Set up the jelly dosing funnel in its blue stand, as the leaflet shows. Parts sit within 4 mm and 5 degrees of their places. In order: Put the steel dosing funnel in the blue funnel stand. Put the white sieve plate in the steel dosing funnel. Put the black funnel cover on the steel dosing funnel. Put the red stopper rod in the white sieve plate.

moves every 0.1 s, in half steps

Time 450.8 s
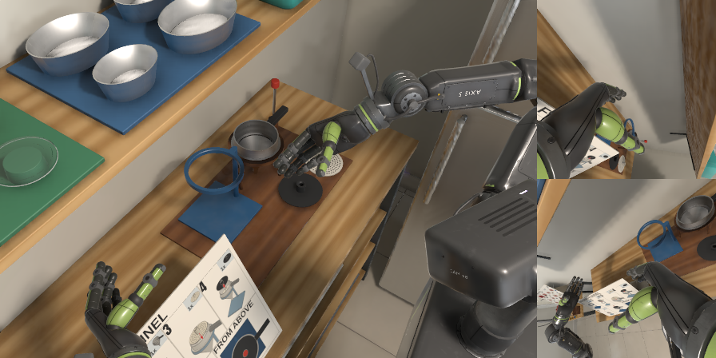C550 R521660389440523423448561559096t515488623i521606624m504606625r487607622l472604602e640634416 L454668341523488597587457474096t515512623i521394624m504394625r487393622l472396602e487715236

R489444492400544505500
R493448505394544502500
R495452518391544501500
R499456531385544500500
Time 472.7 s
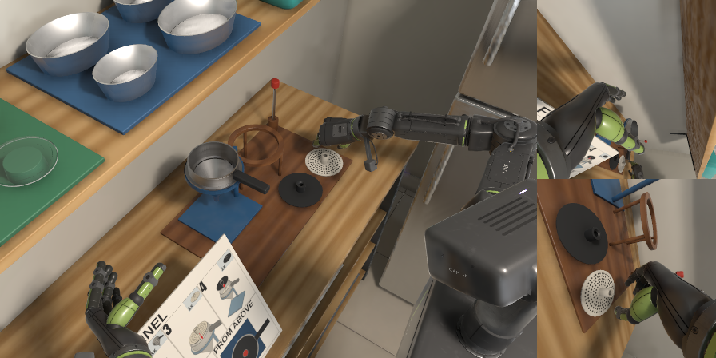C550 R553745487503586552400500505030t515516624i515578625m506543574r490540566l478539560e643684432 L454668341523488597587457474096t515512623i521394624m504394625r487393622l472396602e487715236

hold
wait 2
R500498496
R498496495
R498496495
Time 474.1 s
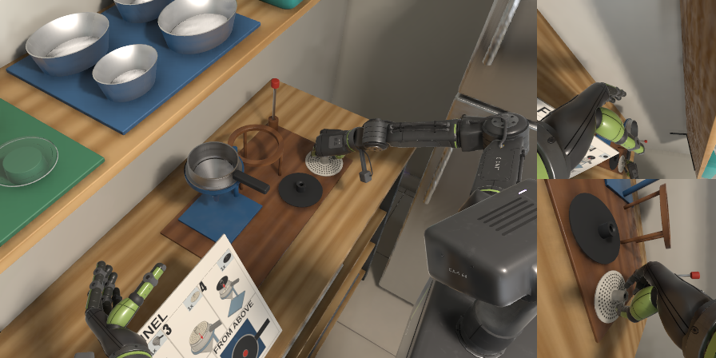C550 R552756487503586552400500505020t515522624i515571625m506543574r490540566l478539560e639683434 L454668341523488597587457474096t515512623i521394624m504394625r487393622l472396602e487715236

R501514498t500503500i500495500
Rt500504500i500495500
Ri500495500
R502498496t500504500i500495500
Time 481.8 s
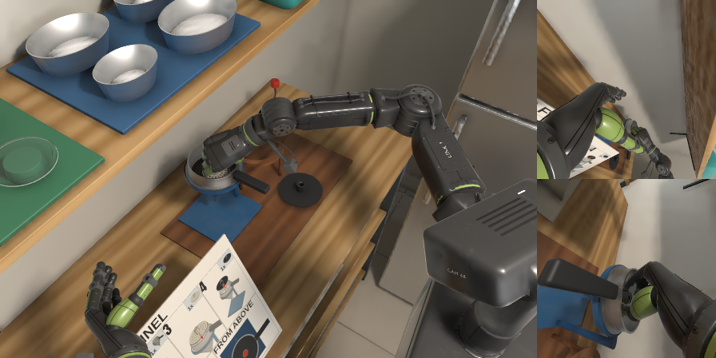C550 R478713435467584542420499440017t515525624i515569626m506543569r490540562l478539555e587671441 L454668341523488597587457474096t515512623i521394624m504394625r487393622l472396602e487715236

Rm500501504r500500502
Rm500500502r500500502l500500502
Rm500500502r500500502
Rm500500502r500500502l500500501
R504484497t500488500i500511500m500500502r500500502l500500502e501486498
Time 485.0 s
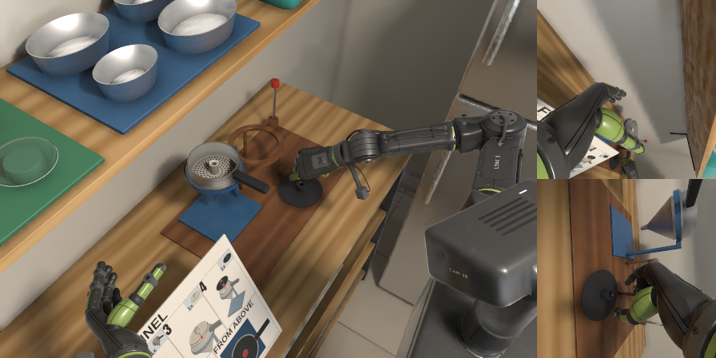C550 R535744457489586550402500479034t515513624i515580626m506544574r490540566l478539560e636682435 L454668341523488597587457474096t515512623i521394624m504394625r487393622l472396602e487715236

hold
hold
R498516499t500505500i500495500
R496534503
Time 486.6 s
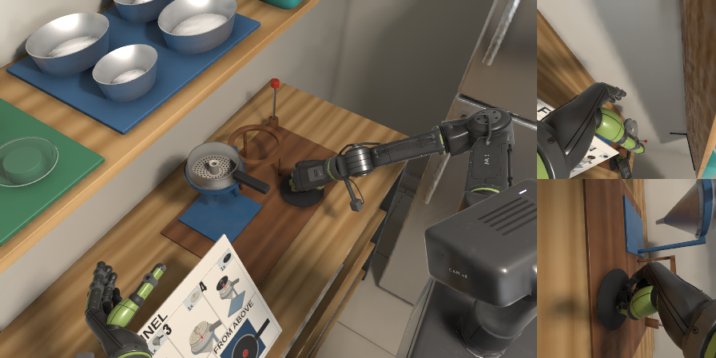C550 R534758458489586550402500479012t515526625i515562625m506544573r490540565l479539559e631683438 L454668341523488597587457474096t515512623i521394624m504394625r487393622l472396602e487715236

Rt501518495i502483494m500500497r500500497l501501497
Rt502519494i503483494m500500497r500500497
Rm500500497r500500497l501500498
Rt501518495m500500497r500500497l500500498
R502494496t500514496i502485495m500500497r500500497l500500498
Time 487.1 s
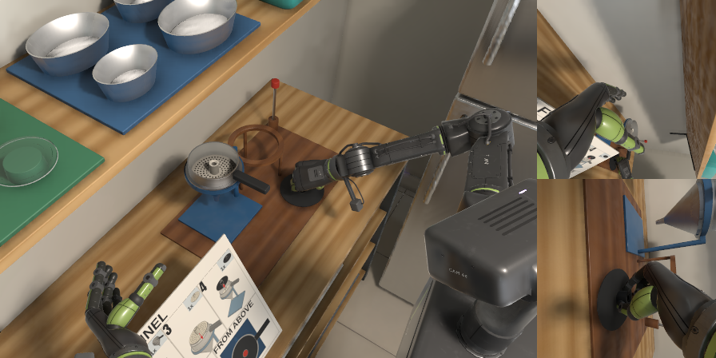C550 R534758458489586550402500479011t516527624i516561625m507544568r490540560l479540555e631683438 L454668341523488597587457474096t515512623i521394624m504394625r487393622l472396602e487715236

R506476492t500509498i501490497m500500497l500500498
R512452486i501492498m500500497r500501497l500501498
R511426474500498500500m500500497l500501498
R509410466500494500500l500501498
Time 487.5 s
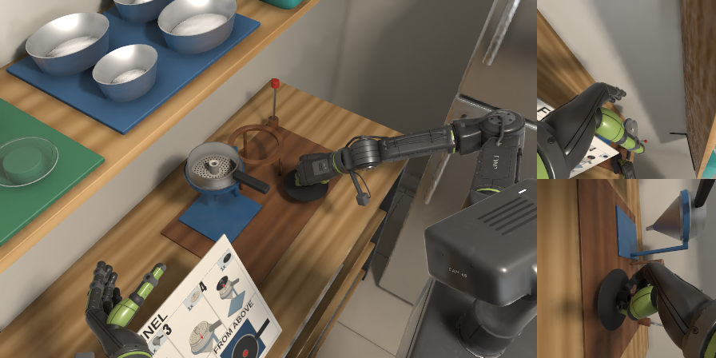C550 R536746455488586550403500478012t515526624i515562626m507544564r490541557l478541552e636682435 L454668341523488597587457474096t515512623i521394624m504394625r487393622l472396602e487715236

R503400461500492500500t501512497i502489497m500501498r500501499
R498398458500490500500t501513497i502487496l500501499
R495400459500490500500t501515496i502485495r499501499
R495400459500490500500t501517496i502484495r499501499
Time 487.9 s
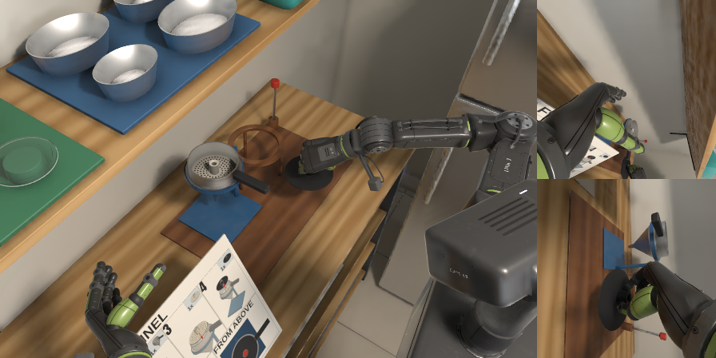C550 R535724446484586549404499471012t515527624i515561626m507545563r490542556l478542551e641681433 L454668341523488597587457474096t515512623i521394624m504394625r487393622l472396602e487715236

R495400459499490497500t501518495i503482494
R493400458499488497500r500501500
R483402459500488500500
R470406463500488500500t502518495
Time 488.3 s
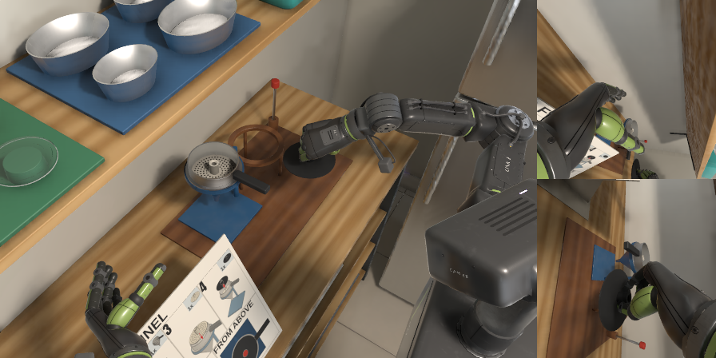C550 R533703438481586548407500462011t515527624i515561626m507545563r490543556l478542551e637679435 L454668341523488597587457474096t515512623i521394624m504394625r487393622l472396602e487715236

R445418471500486500500e432470525
R424434480500484500500
R410456490500484500500
R402480500500484500500
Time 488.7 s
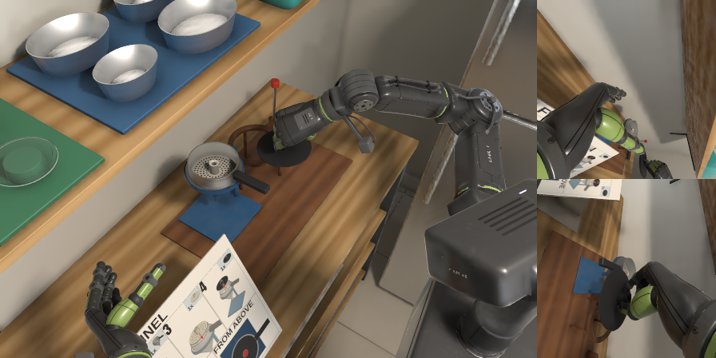C550 R515692435476586545413501451011t515527624i515561626m507545563r490543556l478542551e619672441 L453668341523488597587457475096t515512623i521394624m504394625r487393622l472396602e487715236

R399492507499486502500
R400500510501486503500
R402504509501488503500e412484498
R405508508502488501500
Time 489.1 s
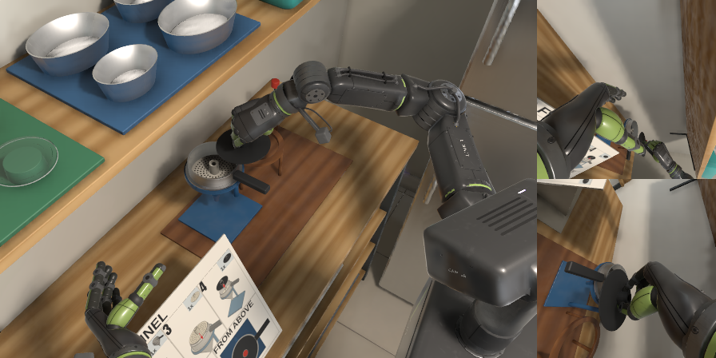C550 R492692437472586542418500443011t515527624i515561626m507545563r490543556l478542551e599668442 L454668341523488597587457475096t515512623i521394624m504394625r487393622l472396602e487715236

R421512503502492501500
R441518496501496503500
R458520493501498503500
R471518491
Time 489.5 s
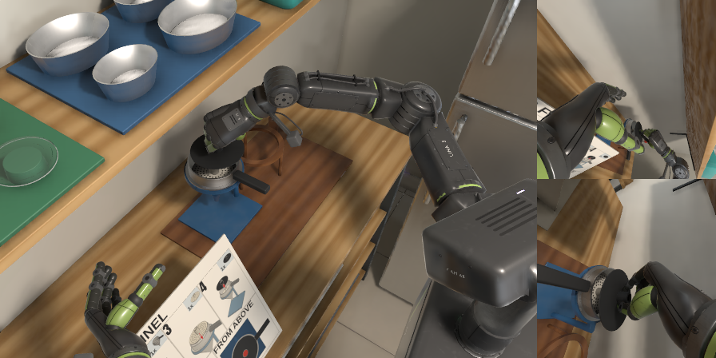C550 R480697436470586541420500440011t515527624i515561626m507545563r490543556l478542551e586668440 L453668341523488597587457474096t515512623i521394624m504394625r487393622l472396602e487715236

R486510492
R497502496
hold
hold
hold
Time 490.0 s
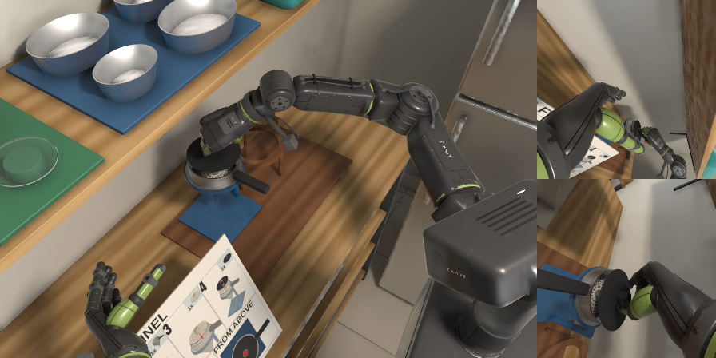C550 R478698435470586541420500440011t515527624i515561626m507545563r490543556l478542551e584669440 L454668341523488597587457474096t515512623i521394624m504394625r487393622l472396602e487715236

hold
hold
R503498499
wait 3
R504500497503500504500
R504502497503498506500
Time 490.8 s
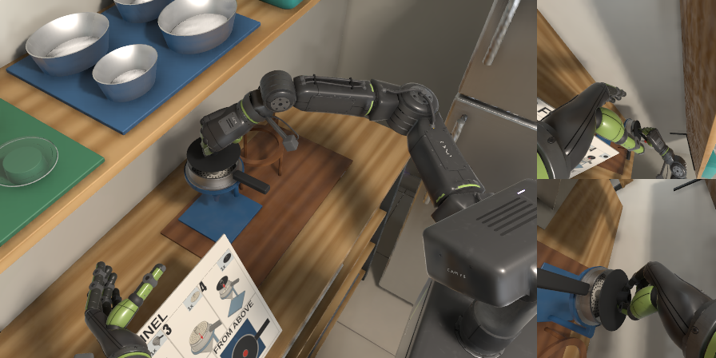C550 R478698435469585541420500440011t515527624i515561626m507545563r490543556l478542551e585669440 L453668341523488597587457474096t515512623i521394624m504394625r487393622l472396602e487715236

R502504496502500508500
R503502495502500508500
R502506496503500506500
R502508496502500505500
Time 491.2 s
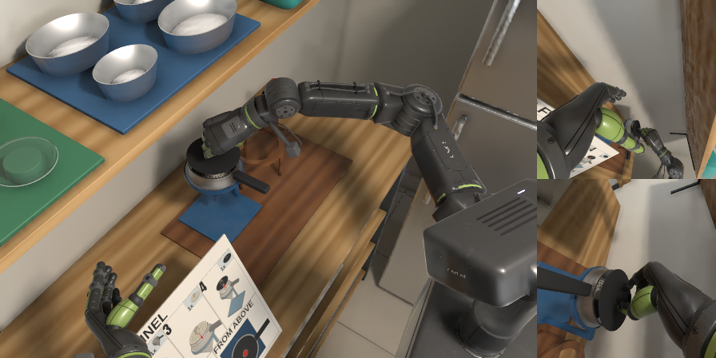C550 R478700435464583543420497440011t515527624i515561626m507545563r490543556l478542551e587671441 L454668341523488597587457474096t515512623i521394624m504394625r487393622l472396602e487715236

R502508496
R504510497
R503510499
R501508498
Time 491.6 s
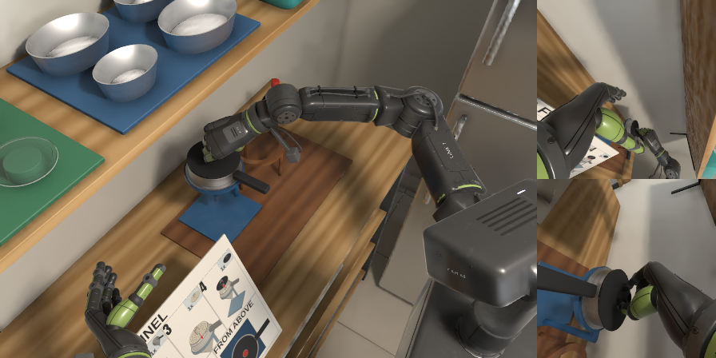C550 R478702435463582543420496440011t515527624i515561626m507545563r490543556l478542551e588672441 L454668341523488597587457474096t515512623i521394624m504394625r487393622l472396602e487715236

R501504498
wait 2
R503498499t502513497i502487496
Rt501505499i501495499
Rt500499500i500501500
Rt500497500i500503500
Rt500495500i499505500
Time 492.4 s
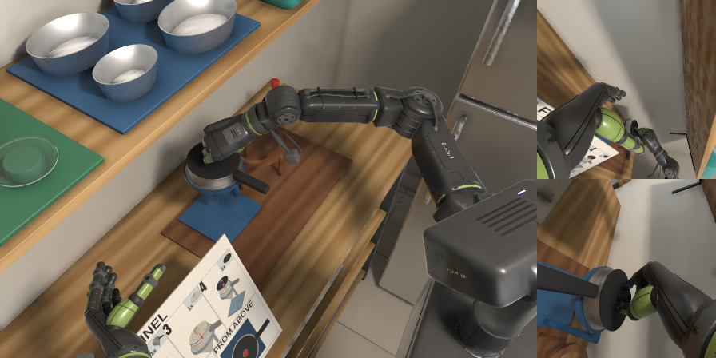C550 R478703435463582543420496440014t515525624i515563626m507545563r490543556l478542551e588672441 L454668341523488597587457474096t515512623i521394624m504394625r487393622l472396602e487715236

Rt500493500i499510499m500498503r500499502l501498502
Rt501497500i500507499m500499504r500498506l500499503
Rt500501500m500499507r500499504l501498505
Ri501500500m500500506l500499503
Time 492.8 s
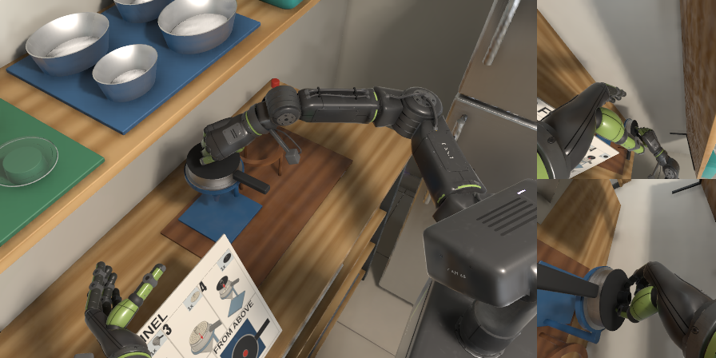C550 R478703435463582543420496440022t515521624i515571625m507544567r490541561l478540554e588672441 L454668341523488597587457474096t515512623i521394624m504394625r487393622l472396602e487715236

Rt500502500i500499500m499500506r500500502
Rm499500504l500500502
Rr500500502
Rr500500502
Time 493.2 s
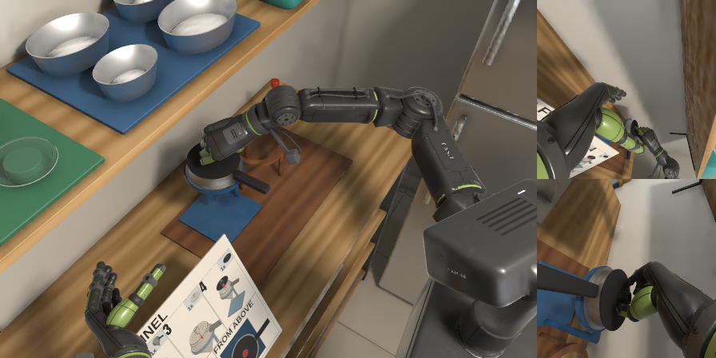C550 R478703435463582543420496440019t515523624i515571625m506543573r490541563l478539557e588672441 L454668341523488597587457474096t515512623i521394624m504394625r487393622l472396602e487715236

R503494499t500493500i500507500m500500501r500500502l501500502
R504474497t500490500i500510500r500500502
R507454499502500501500e499478497
R516448513508504502500r500499501
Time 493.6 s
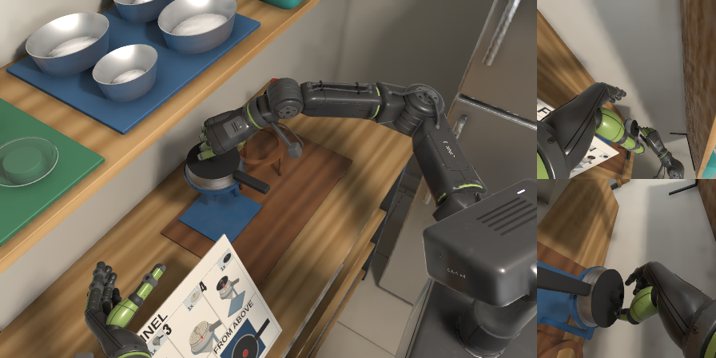C550 R479697435463582544420496440033t515514624i515580625m506543574r490541565l479539559e588670441 L454668341523488597587457474096t515512623i521394624m504394625r487393622l472396602e487715236

R529454536513508505500r500499501
R540472560519514508500
R546492579525518509500
R547504586528520508500
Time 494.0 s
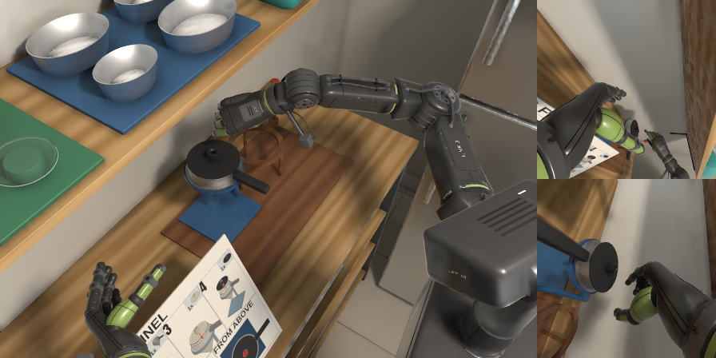C550 R488692450464571560414500449034t515513624i515581625m506543574r490540566l479539559e597670442 L454668341523488597587457474096t515512623i521394624m504394625r487393622l472396602e487715236

R548506585528520508500
R548510585528520508500e549510501
R546516584528518508500
R544522583528518508500
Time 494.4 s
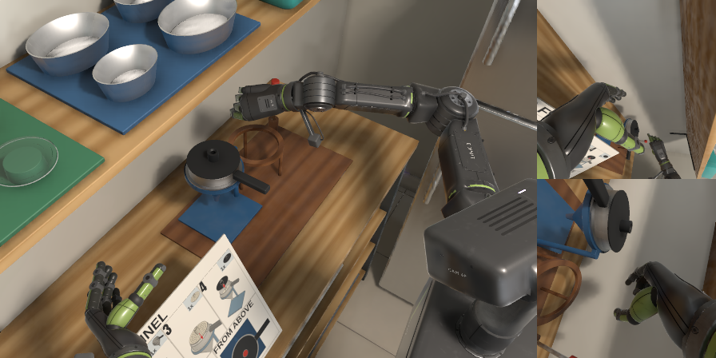C550 R498695470470555578407504463034t515513624i515581625m506543574r490540566l479539559e607673442 L454668341523488597587457474096t515512623i521394624m504394625r487393622l472396602e487715236

R545530581526518507500
R543534580525518509500
R543538580525518509500
R543542577526518507500
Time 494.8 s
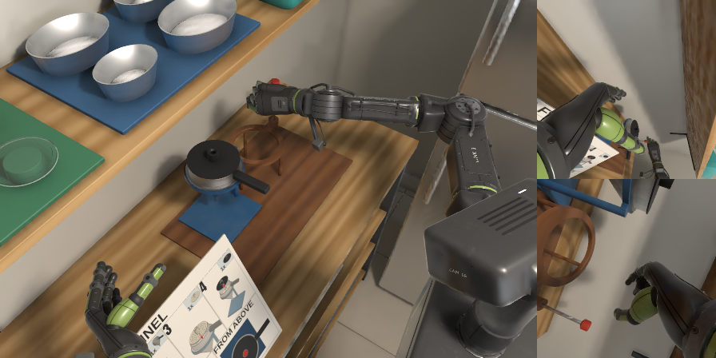C550 R507703489479538590403503476034t515513624i515581625m506543574r490540566l479539559e615678442 L454668341523488597587457474096t515512623i521394624m504394625r487393622l472396602e487715236

R541544576526518507500
R540542574525516509500
R536538565523514508500
R528528549518512505500
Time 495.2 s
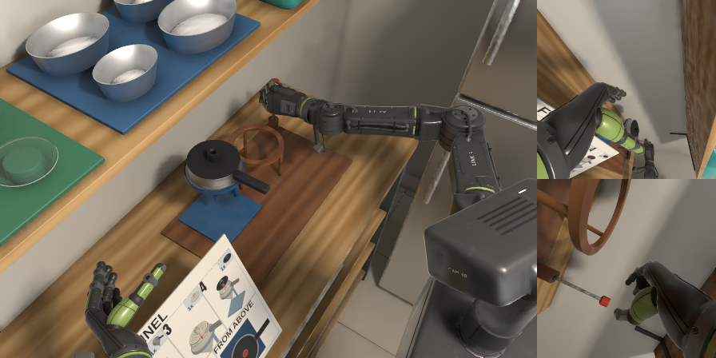C550 R515712505489521597401501488034t515513624i515581625m506543574r490540566l479539559e617684441 L454668341523488597587457475096t515512623i521394624m504394625r487393622l472396602e487715236

R517518532512508502500
R509506514
hold
hold
hold
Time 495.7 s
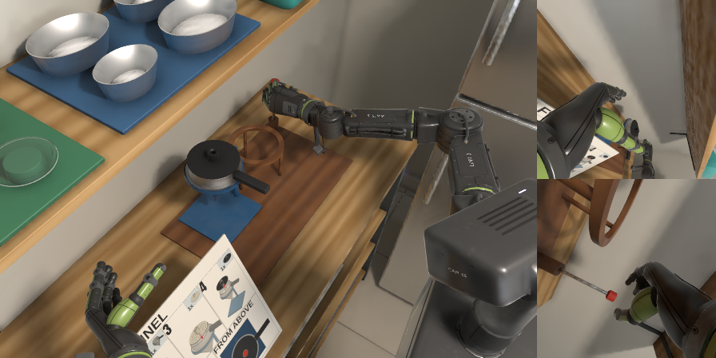C550 R517714508491517598400501491034t515513624i515581625m506543574r490540566l479539559e616686441 L454668341523488597587457474096t515512623i521394624m504394625r487393622l472396602e487715236

R501496498
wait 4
R500496496
hold
hold
hold
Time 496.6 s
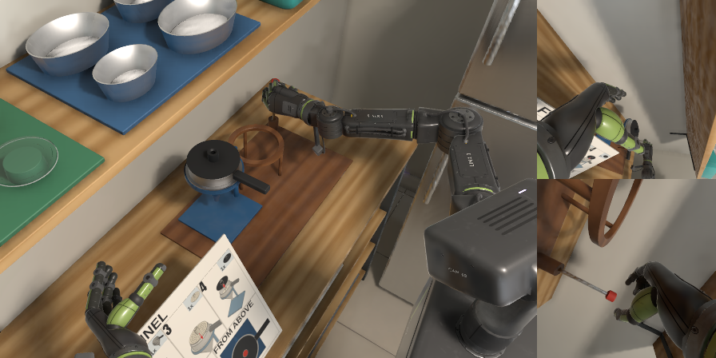C550 R517714508491517598400501490034t515513624i515581625m506543574r490540566l479539559e616686441 L454668341523488597587457474096t515512623i521394624m504394625r487393622l472396602e487715236

R498506512t500506500i500495500
R495516527
R494516533i500495500
R495512534t500504500i500496500e478502502
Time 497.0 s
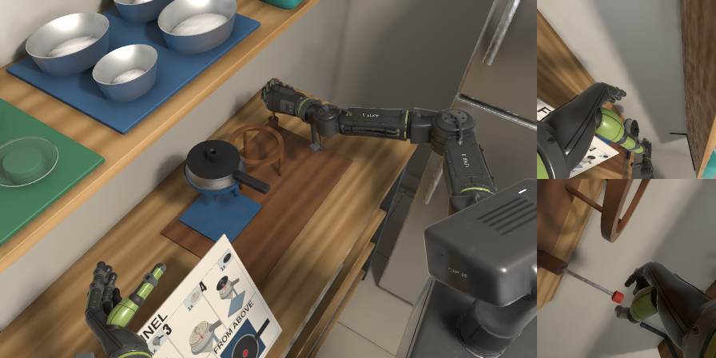C550 R515717514491517598400501491026t515518624i515576625m506543574r490540566l479539559e613687442 L454668341523488597587457475096t515512623i521394624m504394625r487393622l472396602e487715236

R499506531t500504500i500496500
R498502524t500504500i500496500
R501500512t500504500i500496500
Rt500504500i500496500
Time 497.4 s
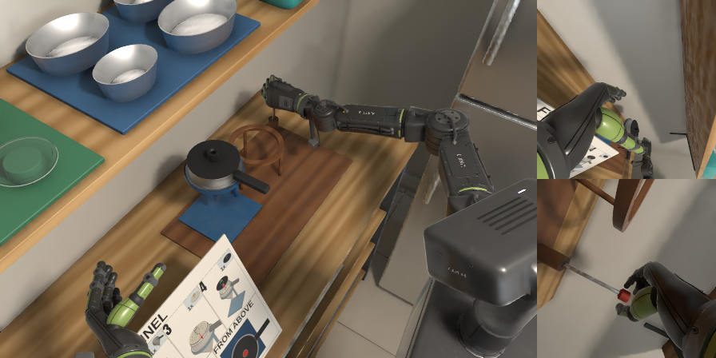C550 R515718519491517598400501490019t515523624i516571625m506543574r490540566l479539559e610688442 L454668341523488597587457474096t515512623i521394624m504394625r487393622l472396602e487715236

Rt500504500i500496500
Rt500504500i500496500
Rt500505500i499496500
Rt500505500i500496500
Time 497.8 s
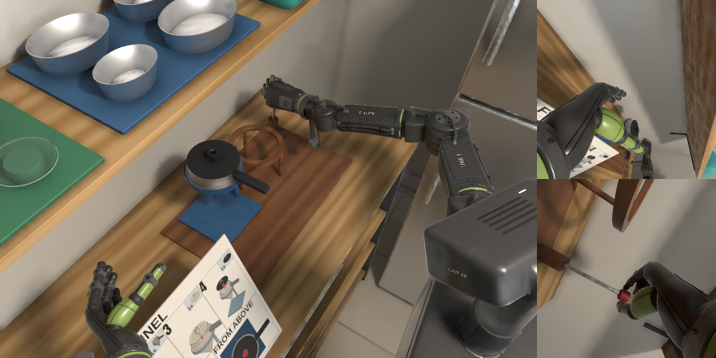C550 R515718519491517598400501490012t515528625i515567625m506543574r490540566l479539559e610688442 L454668341523488597587457474096t515512623i521394624m504394625r487393622l472396602e487715236

Rt500505500i500496500
Rt500504500i500495500
Rt500503499i500496499
Rt501511496i502488496m500500498r500500498l500500498
Rt502519493i503482493m500500497r500500497
